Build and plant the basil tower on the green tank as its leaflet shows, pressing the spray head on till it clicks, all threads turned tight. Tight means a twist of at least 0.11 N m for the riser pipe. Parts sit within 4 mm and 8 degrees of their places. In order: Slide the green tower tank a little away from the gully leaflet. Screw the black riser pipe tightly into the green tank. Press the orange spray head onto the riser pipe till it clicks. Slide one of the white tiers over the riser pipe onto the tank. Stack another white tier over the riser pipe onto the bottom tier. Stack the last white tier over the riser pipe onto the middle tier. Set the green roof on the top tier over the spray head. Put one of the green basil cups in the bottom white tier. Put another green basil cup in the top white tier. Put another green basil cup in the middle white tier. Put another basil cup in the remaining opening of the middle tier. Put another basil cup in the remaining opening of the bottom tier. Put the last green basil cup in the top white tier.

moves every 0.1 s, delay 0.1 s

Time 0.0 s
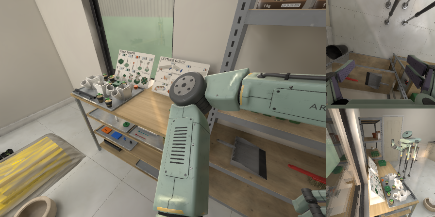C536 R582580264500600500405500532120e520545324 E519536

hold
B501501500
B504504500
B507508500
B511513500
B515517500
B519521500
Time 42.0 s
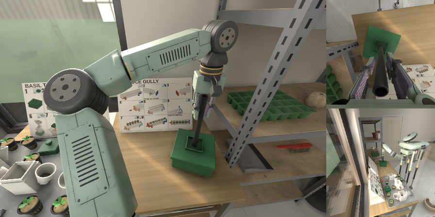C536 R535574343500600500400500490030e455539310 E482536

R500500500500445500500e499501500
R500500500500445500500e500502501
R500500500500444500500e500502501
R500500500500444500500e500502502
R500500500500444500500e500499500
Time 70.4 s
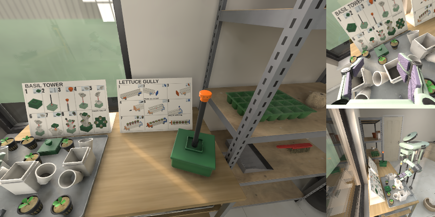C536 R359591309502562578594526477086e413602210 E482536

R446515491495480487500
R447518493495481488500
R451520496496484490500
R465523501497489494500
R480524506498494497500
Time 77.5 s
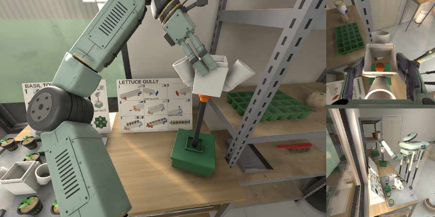C536 R532530344567571479471500404080e444546308 E482536

hold
R499512501
R499525501500499500500
R499540501
R500547500500499500500e481527496
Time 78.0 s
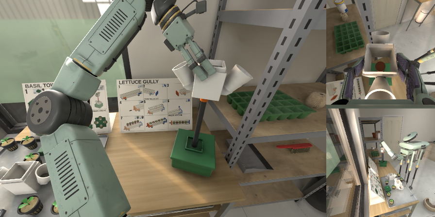C536 R532535344568571480472500404080e442550308 E482536

R500553500e480530494
R500554500
R499554501
R499554500
R500553500
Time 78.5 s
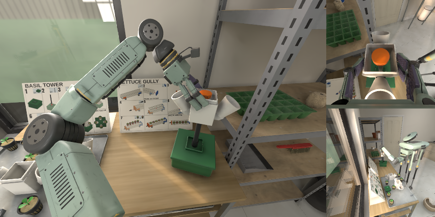C536 R532561344568571481473500404080e433566305 E482536

R500553500500500500500
R499551500
R499548500
R500538500
R500529500
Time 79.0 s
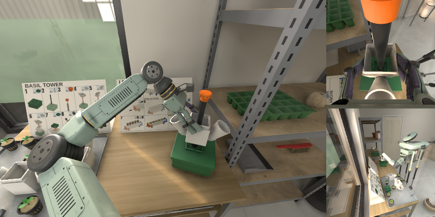C536 R532588344568571481473500404080e428582303 E482536

R499517500
R499511500
R500509500
R500509500
R500506500
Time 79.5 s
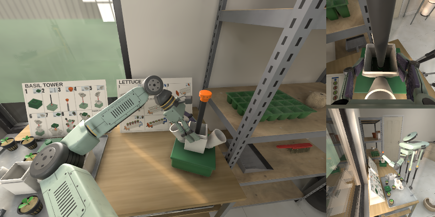C536 R532598344568571481473500404080e427588301 E482536

hold
hold
R500502500500500500513
hold
hold
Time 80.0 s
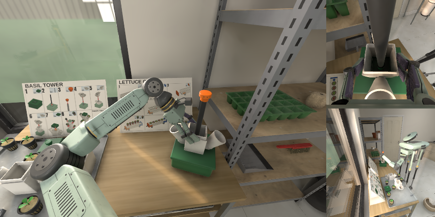C536 R532600344568571481473500404081e427589301 E482536

hold
hold
hold
R494493501
R482483504
R468476504500497500500
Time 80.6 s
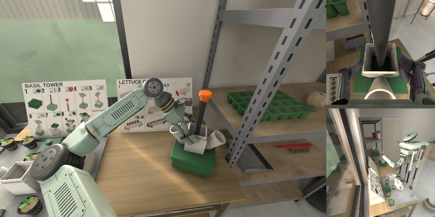C536 R532599344568571481473500404093e426589301 E482536

R457478501500492500500e478490471
R449486496500485500500
R446496490500480500500
R446503486500476500500
R447505485500474500500
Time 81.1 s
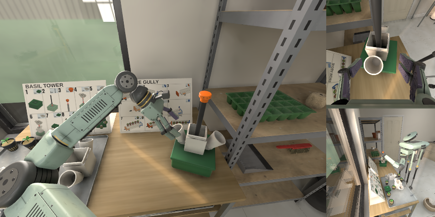C536 R510592343570571494492500400093e415587283 E482536

R446505484500472500500
R447506485500470500500
R448506485499469500500
R448506485499469500500
R449505486499470500500
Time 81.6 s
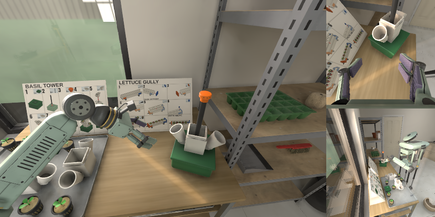C536 R482594335564570530542501409093e405593246 E482536

R449505486500469501500
R448505486500469501500e512498437
R448506485500469500500e516497441
R446506484499469500500
R446506484499469500500
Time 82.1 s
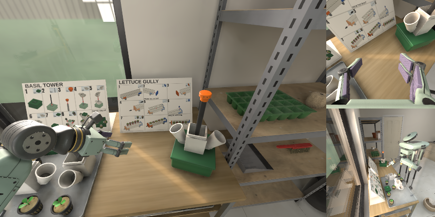C536 R456597328539570559583500445093e410593213 E482536

R445506484500471501500
R444506484500472501500
R446507484500474500500
R447510486500477500500
R456515492500483501500
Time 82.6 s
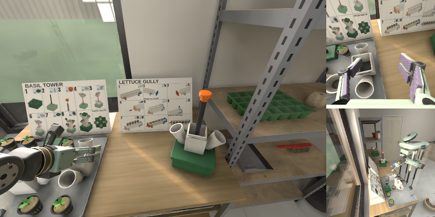C536 R428600319505570571600500493093e420591193 E482536

R471521500499490501500
R485519505500495500500
R496510504
hold
hold
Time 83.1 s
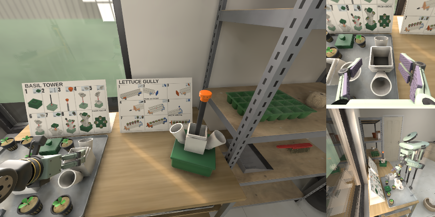C536 R414608318493570571599500510093e423595190 E482536

R500500500
R500505502
R500514505499500500500
R500523509
R500526512
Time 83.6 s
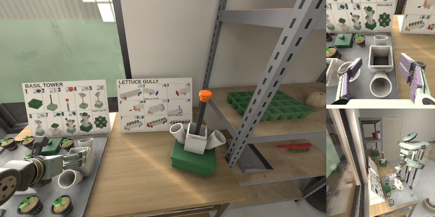C536 R414610319493571570599500510093e422595191 E482536

R500524512
R499519509
R499513506
hold
hold
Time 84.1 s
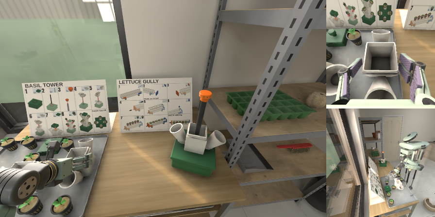C536 R414621324493571570599500510093e421601194 E482536

hold
R500500500500500500460
R500500500500500500460
R500500500500500500460
R500500500500500500460
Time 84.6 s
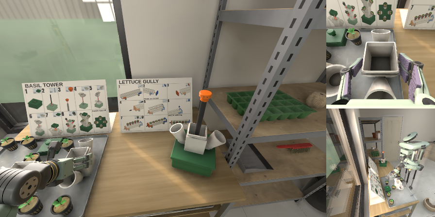C536 R414621324493571570599500510084e421601194 E482536

R500500500500500500460
R500500500500500500490
R500500500500500500490
R500500500500500500490
R500491500
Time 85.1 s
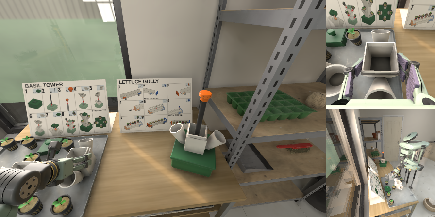C536 R414621324493571570599500510079e421601194 E482536

R500475500
R503458500500501500500
R508448501
R516446502500502500500
R524447503500502500500
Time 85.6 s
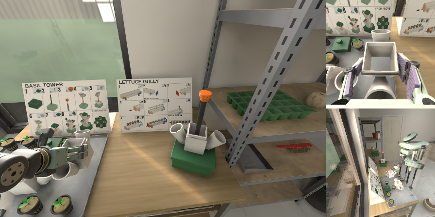C536 R416604325493571570600500509079e418592196 E482536

R530451504500503500500
R534453505501504500500
R535454505501505500500
R535455504501504500500
R536455504500504500500
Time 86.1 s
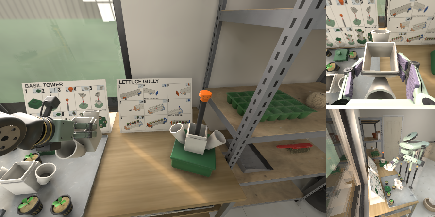C536 R432579327498571570600500503079e414574203 E482536

R536455505500505500500
R536454505501505500500
R535455505501505500500
R538455505501505500500
R540458505500505499500
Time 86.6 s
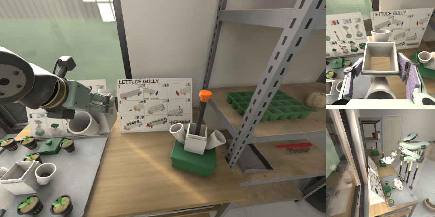C536 R451555329503571570600501495079e414556213 E482536

R543462506500505499500
R547466506500506500500e502475537
R550471507501506500500e499483547
R552477507501505500500e500486551
R553483507501505500500e503487555
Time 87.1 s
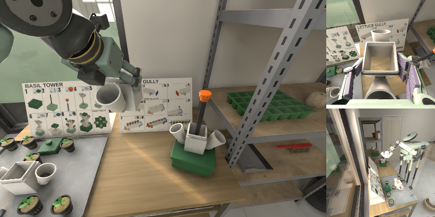C536 R474538332510571569599500486079e416541230 E482536

R557487507500505500500e506490563
R557492508500505499500e510494569
R558497507500504499500e516495570
R557499507501504500500e522496568
R557499507501504500500e529495564
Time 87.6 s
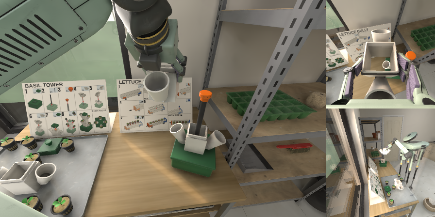C536 R504533336515572568598500478079e421536262 E482536

R557498507500504500500e534493558
R558497507500504500500e541494558
R549496505501503500500e538496546
R536495504501503499500e528495528
R520495502
